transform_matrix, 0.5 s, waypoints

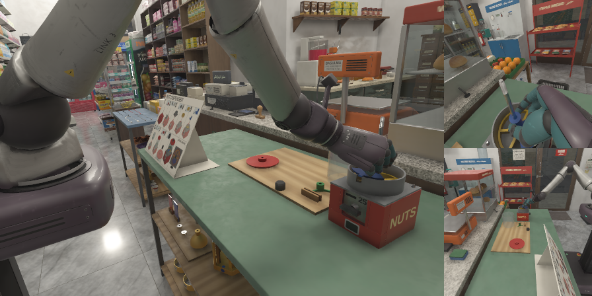R 675 -210 161, 72 14 -68, 20 -98 0, 8, tips 15 31 124, 15 62 125, 7 45 63, -10 43 56, -22 42 51. Base. Camera 128 -511 391, 45 84 -31, 87 -50 -7
matrix: 0.669 0.200 0.716 0.675 0.139 -0.980 0.144 -0.210 0.730 0.003 -0.684 0.161; gripper: 0.008; thumb: 0.015 0.031 0.124; index: 0.015 0.062 0.125; middle: 0.007 0.045 0.063; ring: -0.010 0.043 0.056; little: -0.022 0.042 0.051
base: 0.000 0.000 0.000

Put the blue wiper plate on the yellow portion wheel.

matrix: 0.672 0.200 0.713 0.675 0.144 -0.980 0.139 -0.211 0.726 0.010 -0.688 0.148; gripper: 0.000; thumb: 0.017 0.052 0.117; index: 0.019 0.044 0.118; little: -0.021 0.042 0.051
